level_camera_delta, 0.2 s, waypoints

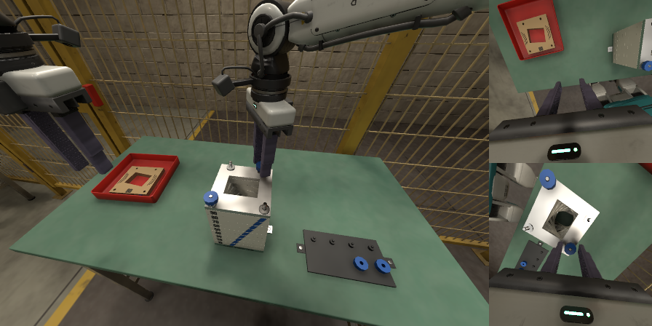R 42 267 301, 0 100 0, -26 0 96, 40. L -300 211 239, 0 100 0, 99 0 -16, 46. Base. Head 1 41. Camera 473, 0 65 76, 100 0 0

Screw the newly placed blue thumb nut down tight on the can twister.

R500500500500442500500 L500500500500500500500 B500500500 E501500
